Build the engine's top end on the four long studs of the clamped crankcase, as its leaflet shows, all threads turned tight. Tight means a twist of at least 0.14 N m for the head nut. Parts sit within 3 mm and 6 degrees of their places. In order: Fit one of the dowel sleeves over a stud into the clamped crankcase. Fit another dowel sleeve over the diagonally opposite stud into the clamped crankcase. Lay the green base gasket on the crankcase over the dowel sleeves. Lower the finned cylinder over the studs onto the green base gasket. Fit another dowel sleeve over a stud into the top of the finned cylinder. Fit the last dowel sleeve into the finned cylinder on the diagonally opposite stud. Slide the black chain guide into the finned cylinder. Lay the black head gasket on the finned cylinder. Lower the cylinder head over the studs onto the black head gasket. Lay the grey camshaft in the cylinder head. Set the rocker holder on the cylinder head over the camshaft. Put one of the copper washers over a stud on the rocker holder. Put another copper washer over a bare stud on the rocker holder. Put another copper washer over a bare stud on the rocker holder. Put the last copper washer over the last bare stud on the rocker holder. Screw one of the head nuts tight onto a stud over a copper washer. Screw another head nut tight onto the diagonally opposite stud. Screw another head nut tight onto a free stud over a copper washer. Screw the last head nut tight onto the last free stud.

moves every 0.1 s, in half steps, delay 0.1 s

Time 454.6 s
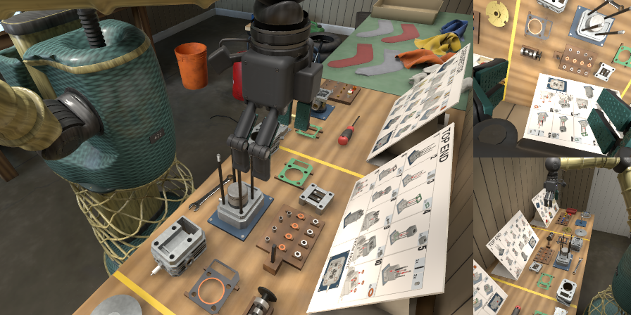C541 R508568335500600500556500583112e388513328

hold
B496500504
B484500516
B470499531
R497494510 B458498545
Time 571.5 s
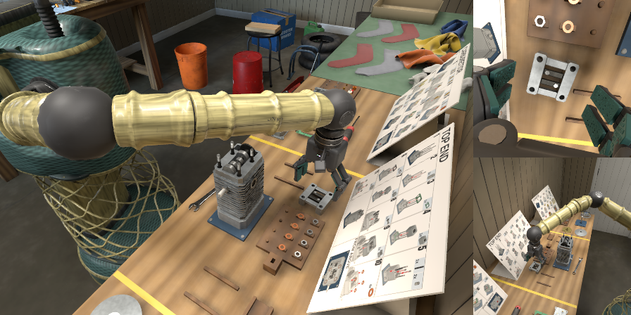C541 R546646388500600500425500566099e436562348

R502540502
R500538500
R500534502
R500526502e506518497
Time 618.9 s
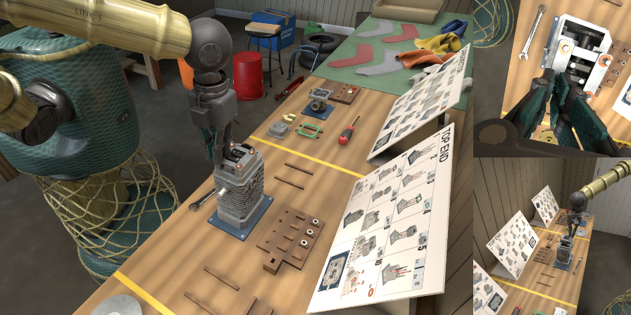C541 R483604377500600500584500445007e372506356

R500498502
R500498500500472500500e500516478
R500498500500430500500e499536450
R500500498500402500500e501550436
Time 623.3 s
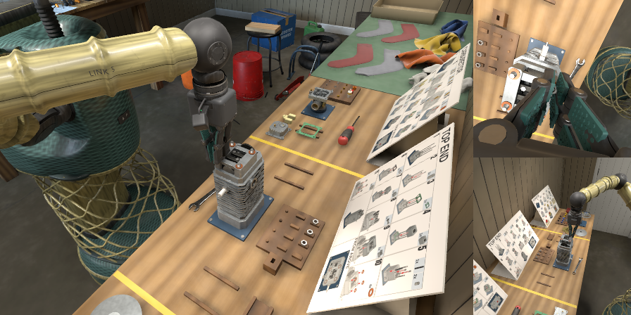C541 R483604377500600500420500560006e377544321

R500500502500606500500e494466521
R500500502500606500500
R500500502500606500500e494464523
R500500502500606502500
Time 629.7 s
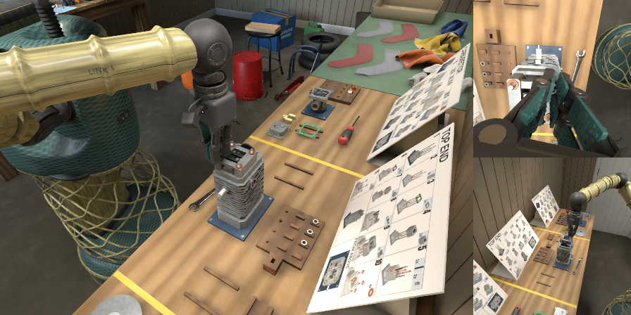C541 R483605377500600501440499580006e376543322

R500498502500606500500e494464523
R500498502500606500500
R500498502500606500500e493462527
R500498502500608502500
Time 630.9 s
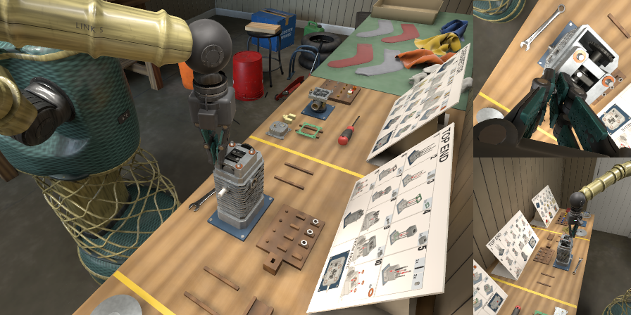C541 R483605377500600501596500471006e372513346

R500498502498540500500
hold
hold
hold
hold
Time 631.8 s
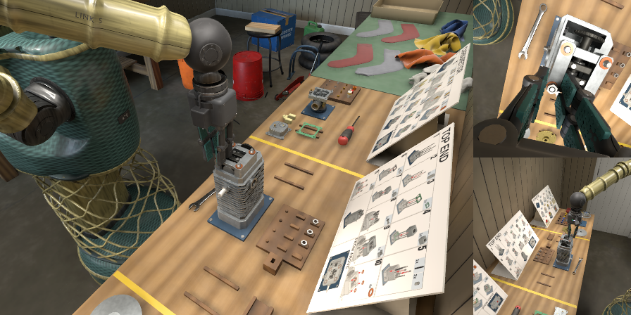C541 R483605378500600500588500452021e372508353

R502502498500396500500e501554436
R500500500500388500500
R500500500500386500500e504558442
R500500502500388500500
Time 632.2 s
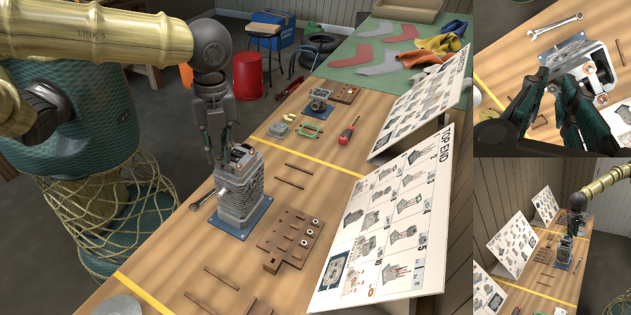C541 R483605377500600500596501529021e372518341

R500502500502390500500e507552454
R500500502500390502500e510552459
R500500502500390500500
R500500502500392500500e507542469
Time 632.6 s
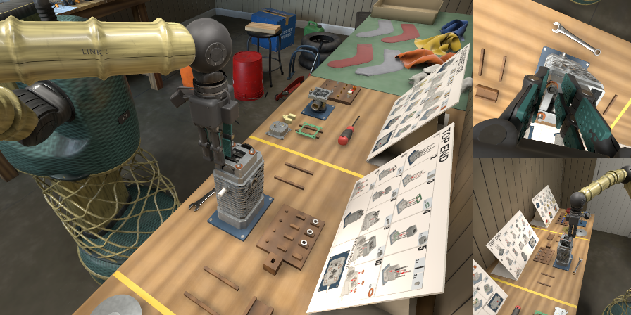C541 R483605378500600500541500591021e374530330

R500500502500394500500
R502500500500394500500e511540475
R500500500500394500500
R500500500500394500500e510536479
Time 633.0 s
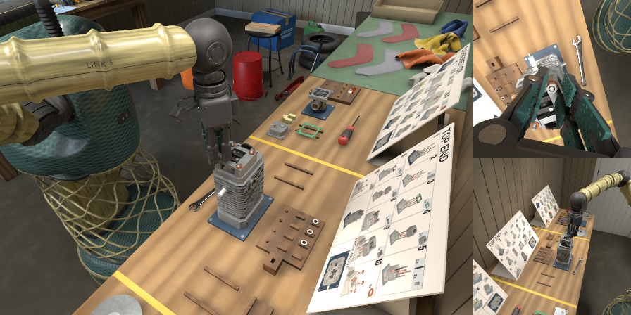C541 R483605378500600500462500592021e376539324

R500500502500394500500
R500500502500394500500e510534483
R500500502500394500500
R500500500500394500500e512532485
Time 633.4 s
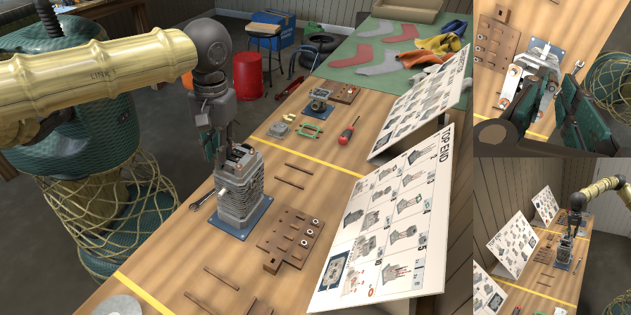C541 R483605378500600500407500536021e377546320

R500500502500394500500
R500502502500396500500e509528489
R500500500500398500500
R500498500500398500500e511526491
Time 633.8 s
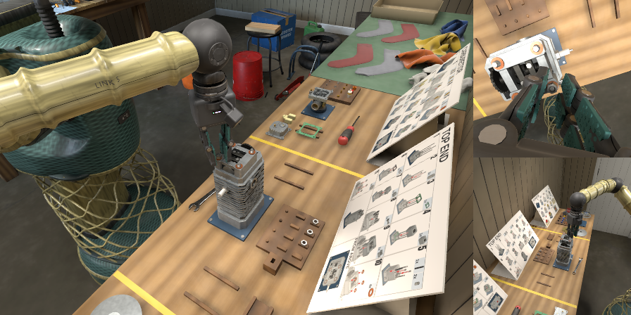C541 R483605378500600500409500458021e379553317

R500500502500398500500
R502502502500400500500e509526491
R500500500500400500500
R500500500500412500500
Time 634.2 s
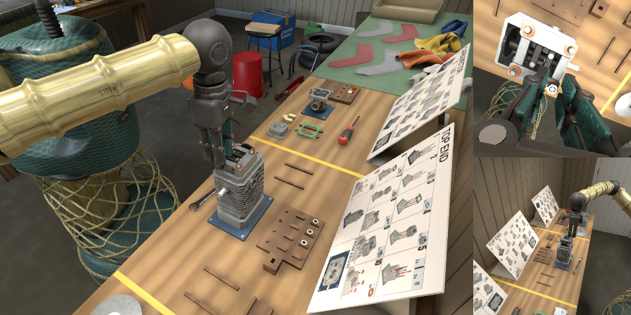C541 R483605378500600500464500407021e381558315

R500498502500452500500e505512494
R500498502500486500479
R500500500500500500500
R500500500500516500500
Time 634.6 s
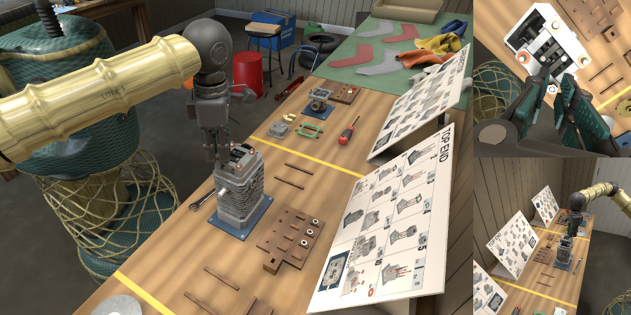C541 R483605377500600500495500400009e382561314

R500500502500552500500
R500500502500586500500e495482508
R500500502500600500500
R500500502500602500500e493476509
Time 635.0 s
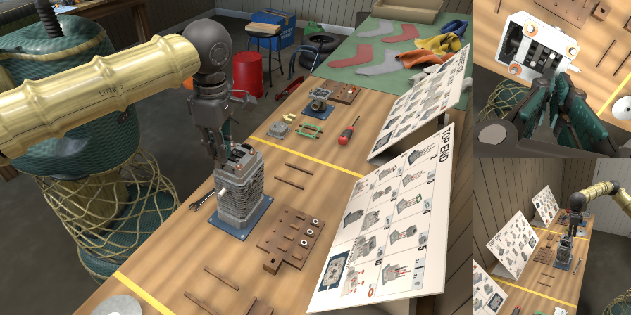C541 R483605377500600501451500413006e381559315

R500500502500600502500
R500500502500600502500e495476512
R500500502498602500500
R500500502498606500500e493474511
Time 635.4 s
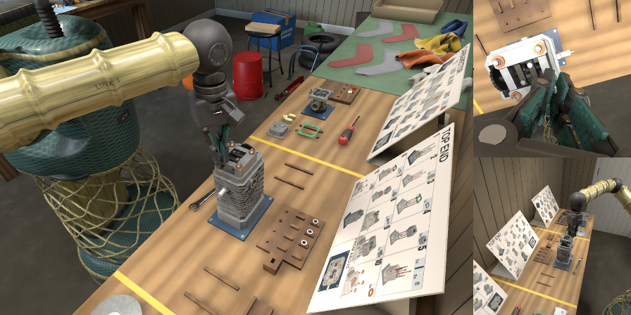C541 R483605377500600500404500472006e379553317

R500500502500606500500
R500500502500606500500e493472513
R500500502500606500500
R500500502500606500500e492468517
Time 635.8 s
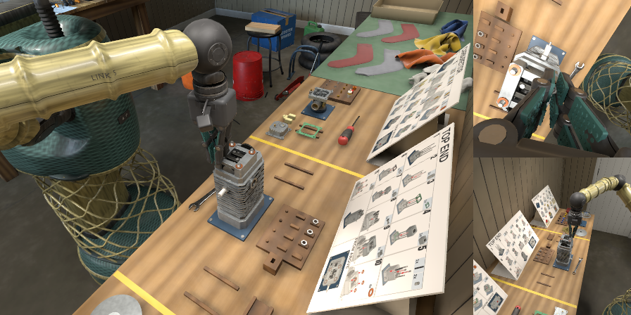C541 R483605377500600500413500550006e378547320

R500500502500606500500
R500500502500606500500e494466519
R500500502500606500500
R500500502500606500500e494464523
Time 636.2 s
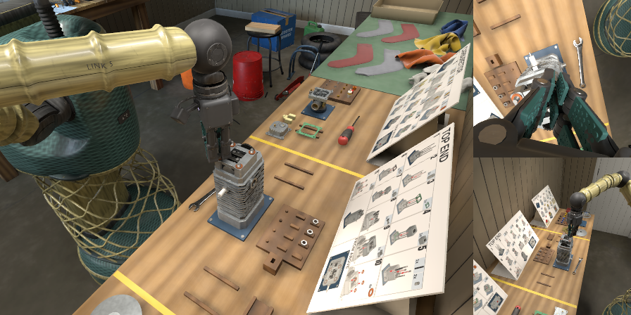C541 R483605378500600500476500597006e376540324

R500500502500606500500
R500500502500608500500e493460529
R500500502500610500500
R500500502500612500500e494454538
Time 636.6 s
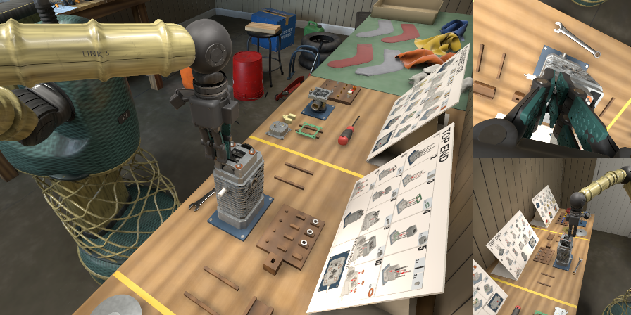C541 R483605378500600500555500583006e374531329

R500500502500610500500
R500500502500610500500e495450546
R500500502500612500500
R500500502500610502500e498448556
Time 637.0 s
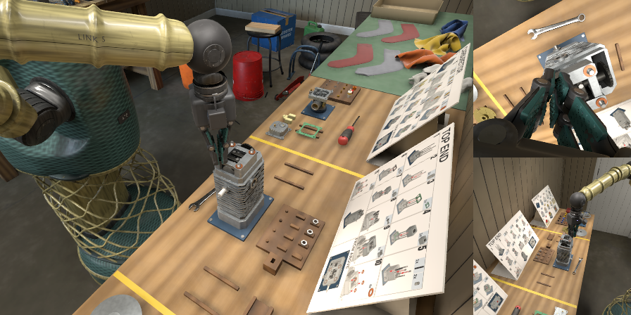C541 R483605377500600500599500513006e372520339

R500500502500604502500
R500500502500584500500e501460550
R500500502498544500500
hold
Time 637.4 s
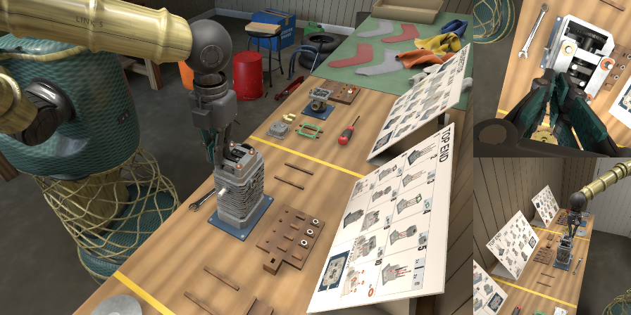C541 R483605377500600500585500447006e372510350

R500498500500500500500
hold
R500498500500500500515
R500500502500498500500
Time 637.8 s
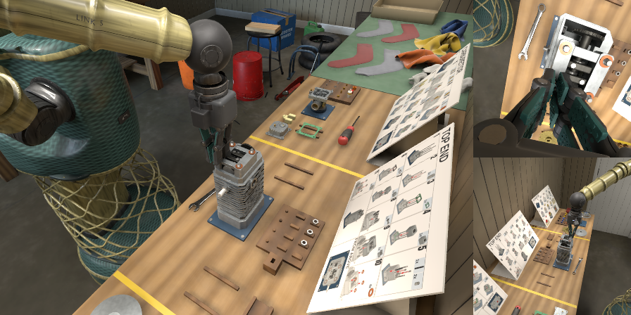C541 R483605377500600500584500446007e372509352

R500500502500482500500
R500500500500444500500e502530462
R500500500500410500500
R500502498500396500500e504554440
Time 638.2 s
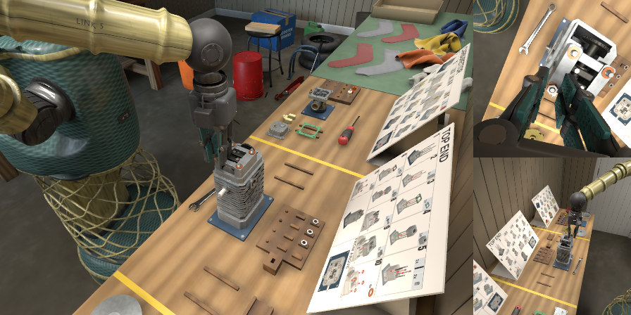C541 R483605378500600500596500472021e372512348

R502500502500392500500
R502500502500390500500e507554448
R500500502500388500500
R500500500500388500500e508552459
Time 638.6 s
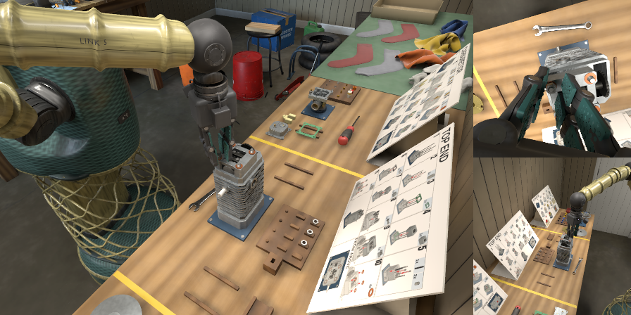C541 R483605378500600500585500553021e373523336

R500500500500390502500
R500500500500392502500e509546467
R500500502500394500500
R500500502500394500500e507542471
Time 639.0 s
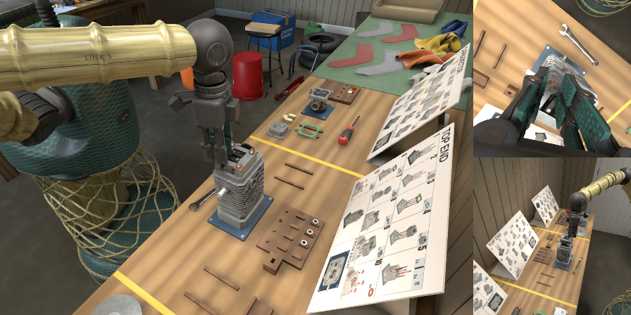C541 R483605378499600500518500598021e375533328

R500500502500394500500
R502502500500394500500e508538477
R500500502500394500500
R500500502500394500500e508532483
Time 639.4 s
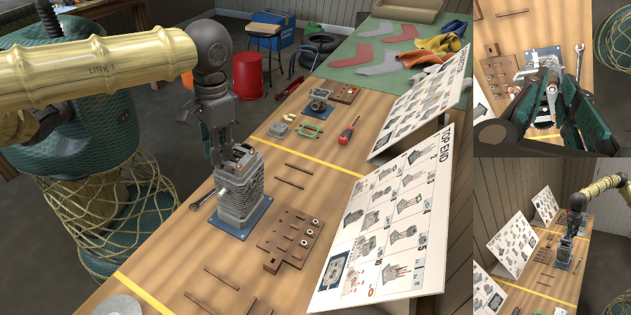C541 R483605377500600500441500581021e376542322

R500500502500394500500
R500500500500394500500e510534483
R500500500500394500500
R500500502500394500500e509530487
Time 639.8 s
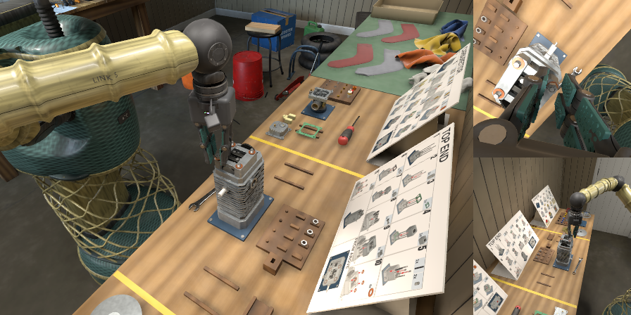C541 R483605378500600500401500512021e378549319

R500498502500396500500
R500500500500398500500e507528489
R500500500500398502500
R500500502500398502500e511524491
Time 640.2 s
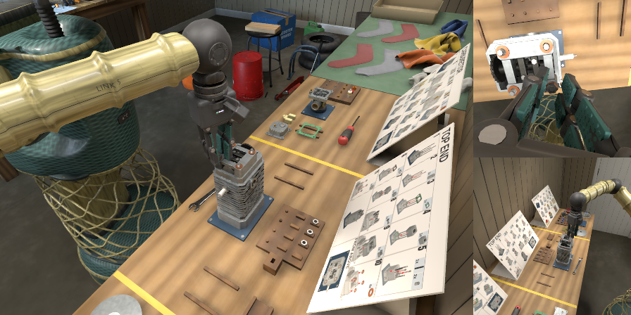C541 R483605377500600500421500438021e380555316

R500500502500398500500
R500500502500400500500e507524491
R500500502500420500500
R502500500500460500500
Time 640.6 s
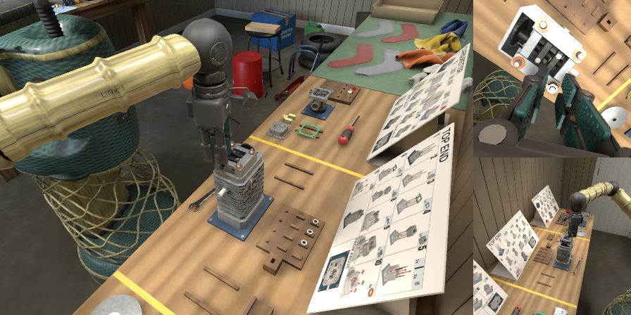C541 R483605378499600500485500401021e382560314

R500498500500490500479
R500498502500502500500
R500500502500522500500
R500500502500560500500e496490504
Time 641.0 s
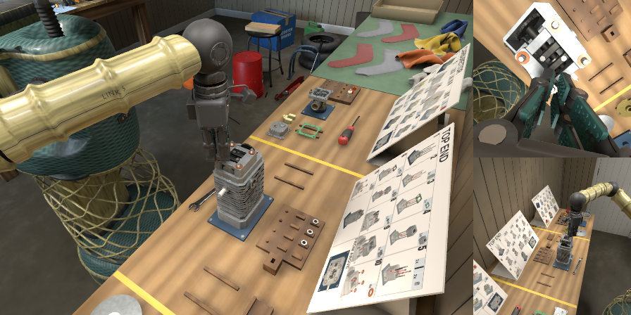C541 R483605377499600500493500400007e382561314

R500500502500590500500
R500500502500600500500e491478507
R500500502500602500500
R500500502500602500500e493478509
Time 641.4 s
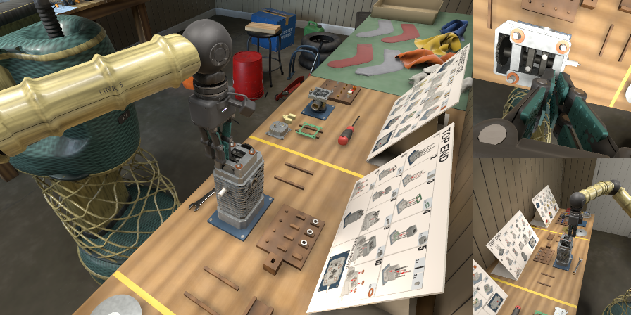C541 R483605377500600500433500426006e381557315

R500500502500602500500
R500500502500602500500e493474511
R500500502500604500500
R500500502500606500500e493472513
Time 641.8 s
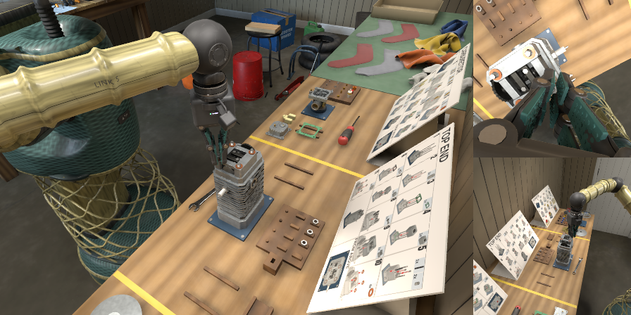C541 R483605377500600500400500495006e379552317

R500500502500606502500
R500500502500606502500e494472516
R500500502500606500500
R500500502500606500500e492468517
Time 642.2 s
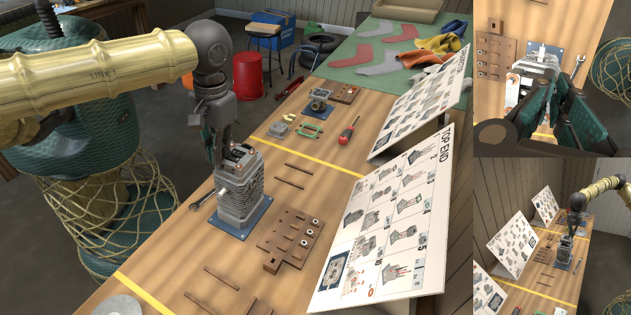C541 R483605377500600500428500569006e377545321

R500500502500606500500
R500500502500606500500e494464521
R500500502500604502500
R500500502500598502500e496466524
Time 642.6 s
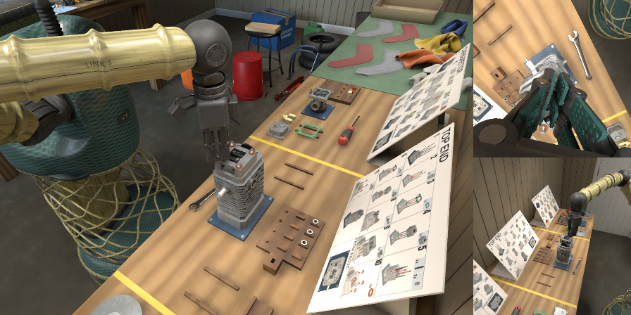C541 R483605377500600500500500600006e375538325

R500500502500586500500
R500500502500574500500e496472522
R500500502500568502500
R500500502500566500500e498474522
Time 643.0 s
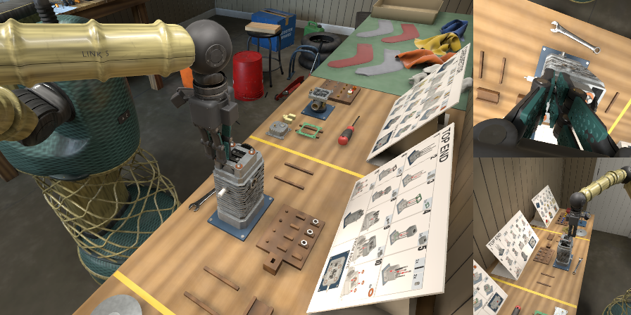C541 R483605377500600500559500581006e374531330

R500500502500566500500
R500500502500566500500e498472524
R500500502500566500500
R500500502500564500500e499472526
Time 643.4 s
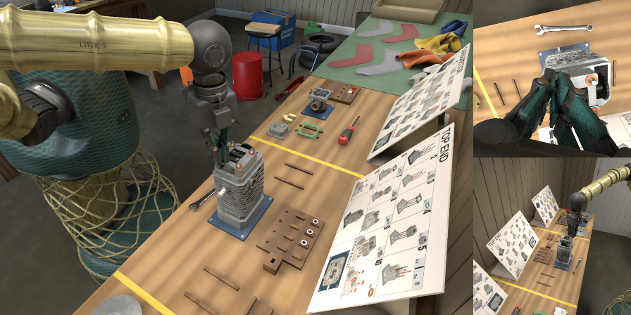C541 R483605377500600500591500542006e373524335

R500500502500550502500
R500500500500532502500
R500500502500524500500
R500500502500524500500e499492510
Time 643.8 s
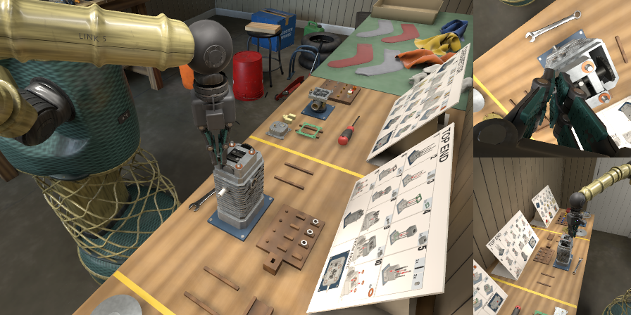C541 R483605377499600500599501511006e373519339

R500500502500524500500
R500500502500492500500
hold
hold
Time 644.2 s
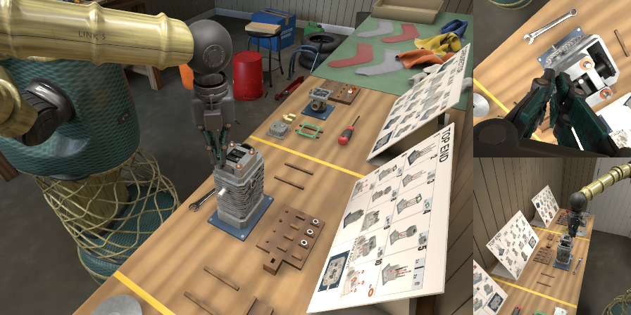C541 R483605377500600500600500507006e372518341

hold
hold
R500500502500500500515
hold
hold
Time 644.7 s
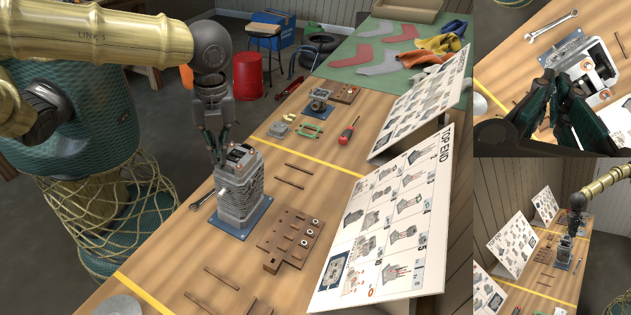C541 R483605377500600500600500507007e372518341

hold
hold
hold
R500480500
R506462497500496500504
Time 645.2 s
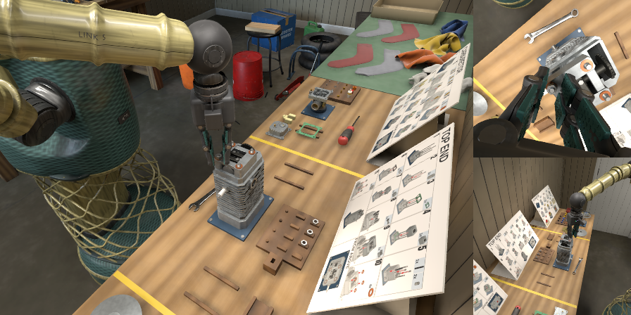C541 R483605378500600500600500507021e372519341

R534456483500480500500e520506498
R568466465500464500508e549522491
R593488451500452500500e571534491
R602510446500444500500e583544490
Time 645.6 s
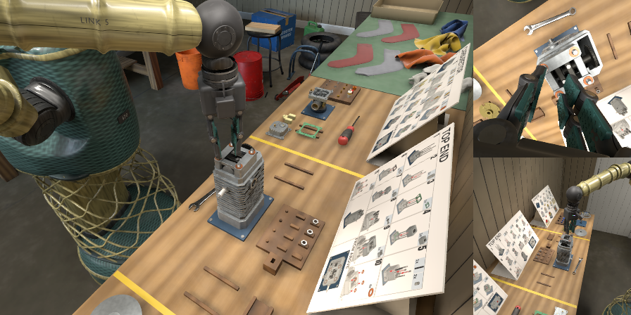C541 R491597374500600500598500522029e377520340

R593542451500448500500e584550488
R583572456498454500500e578554488
R568594465498464498500e566556487
R555606472498470498503e558558486
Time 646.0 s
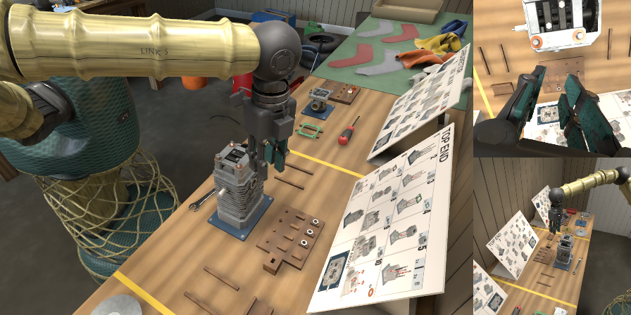C541 R511605363498600501583501556029e395530338

R551610475498472498500e556560486
R551610475500472498500
R549606475500472498500
R544598478498476498500e547556495
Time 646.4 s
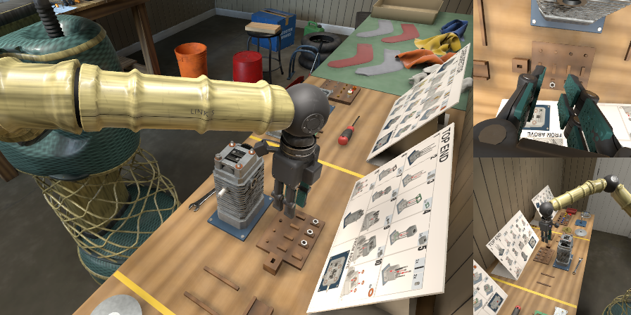C541 R523628357498600501568501573029e408543336

R534574483498482498500
R523552488500486498500
R513530493500492498500
R506516499498496498500
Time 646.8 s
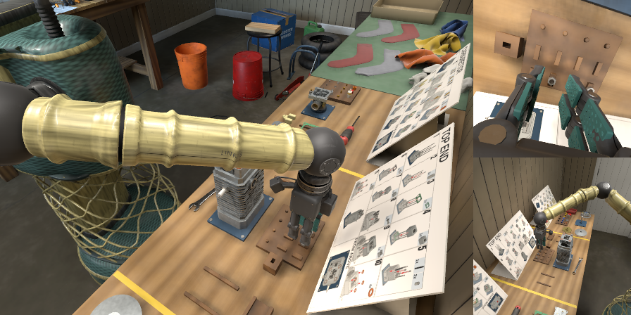C541 R530645353499600501557500582032e416553335

hold
hold
hold
R500516500500500500491
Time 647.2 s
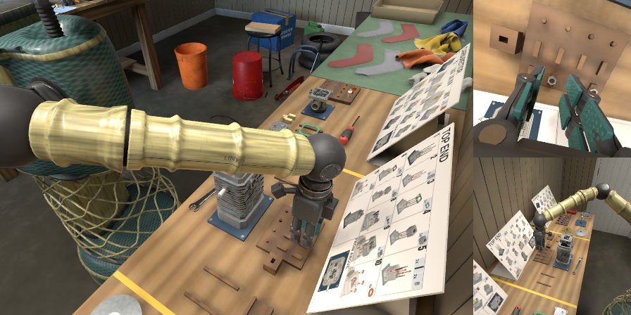C541 R531647352500600500555500583032e417554336

R502532500500500500489
R502538502e507520495
R500530502
R498514500
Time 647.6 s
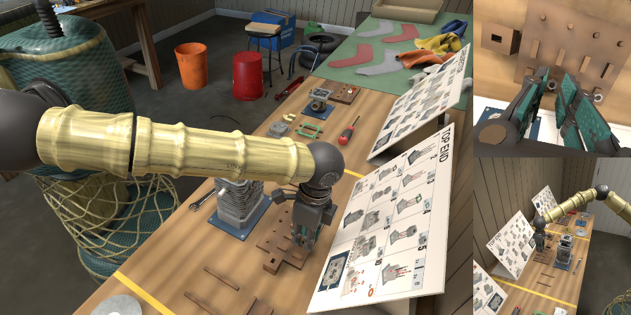C541 R531653352499600500555500583021e419557335

hold
R500500502
R500500502500500500486
hold
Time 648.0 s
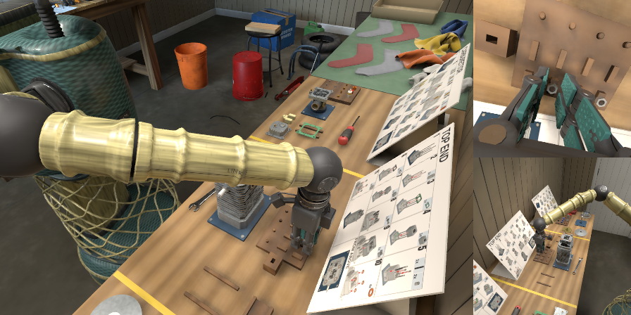C541 R531655352500600500555500583021e419558335

hold
hold
hold
hold
